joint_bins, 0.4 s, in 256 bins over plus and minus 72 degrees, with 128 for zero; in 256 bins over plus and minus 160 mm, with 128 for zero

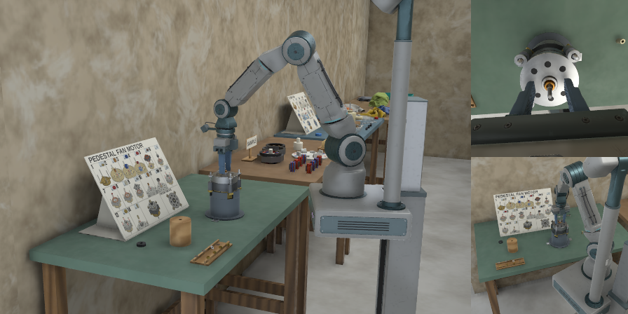R joints -23 23 -39 117 21 46 -11, 483 -74 996, 1 0 -100, -31 -95 0, 44. Torso joints 549. Base. Camera 305 1854 1450, 7 -98 -21, -100 -7 1

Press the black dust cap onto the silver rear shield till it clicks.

124 120 124 124 120 138 135 102 128 128 128 128
